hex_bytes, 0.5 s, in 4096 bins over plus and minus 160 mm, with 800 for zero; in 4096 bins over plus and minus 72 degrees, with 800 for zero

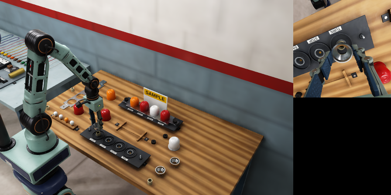R -287 1075 1225, 0 100 0, -72 0 69, 50. Base. Camera 1190, 0 59 81, 100 1 0

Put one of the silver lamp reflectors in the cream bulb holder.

8017DF8BD800800800A80800800800
